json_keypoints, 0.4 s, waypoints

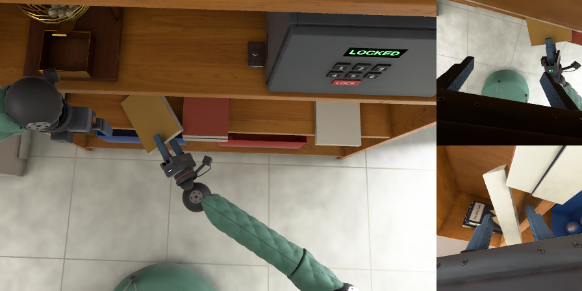R 718 -34 545, 85 53 -1, 25 -42 -87, 55. L 680 114 791, 0 0 -100, 0 -100 0, 110. Camera 520 -206 1550, 18 1 -98, 3 -100 0
{"right": {"points": [616.1, -97.4, 545.8, 708.5, -18.3, 577.6, 727.5, -49.5, 512.6]}, "left": {"points": [680.7, 113.6, 910.8, 680.4, 48.7, 790.7, 680.3, 178.7, 790.9]}}

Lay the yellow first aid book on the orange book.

{"right": {"points": [616.4, -97.2, 545.6, 715.6, -29.5, 553.9, 720.8, -37.9, 536.5]}, "left": {"points": [680.5, 113.4, 910.8, 680.3, 48.6, 790.7, 680.3, 178.6, 790.8]}}
